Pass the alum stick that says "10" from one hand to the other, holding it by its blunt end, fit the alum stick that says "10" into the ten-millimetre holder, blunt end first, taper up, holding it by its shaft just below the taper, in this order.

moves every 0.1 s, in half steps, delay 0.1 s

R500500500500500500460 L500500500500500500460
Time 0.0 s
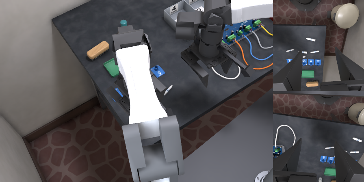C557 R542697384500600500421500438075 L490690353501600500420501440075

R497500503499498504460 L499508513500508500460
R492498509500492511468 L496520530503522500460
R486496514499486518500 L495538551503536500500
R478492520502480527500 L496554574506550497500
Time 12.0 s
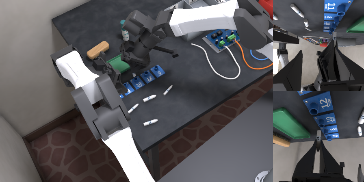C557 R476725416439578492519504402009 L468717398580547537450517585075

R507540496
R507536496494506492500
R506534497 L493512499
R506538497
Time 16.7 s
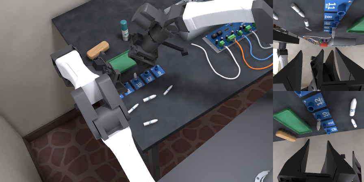C557 R484713416435576498508504400040 L468716398580547537450517585075

R555466486
hold
hold
hold
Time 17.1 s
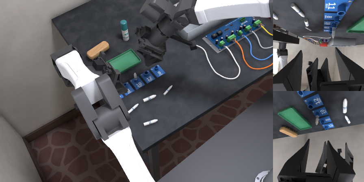C557 R490708414436577498509504400040 L468716398580547537450517585075

hold
hold
hold
hold
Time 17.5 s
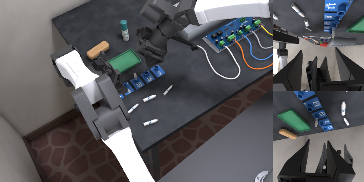C557 R490709414437578497509503400040 L468716398580547537450517585075

hold
hold
hold
hold
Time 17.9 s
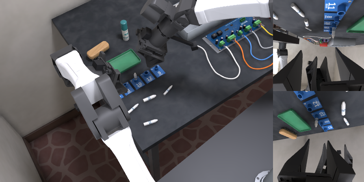C557 R490709414437578497509503400040 L468716398580547537450517585075

done
